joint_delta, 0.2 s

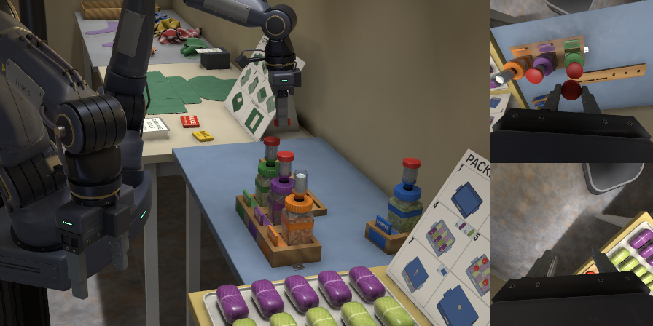R joints 37 7 2 86 -17 75 -18, 353 -502 237, 0 0 -100, 24 97 0, 76. L joints -52 26 -54 90 -1 70 19, 470 201 255, 8 3 -100, -31 95 0, 38. Torso joints 502. Base. Camera 726 -1217 742, -22 90 -39, 97 25 3

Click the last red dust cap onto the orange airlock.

R500500500500500500500500 L495556530441530520539489 B500500500
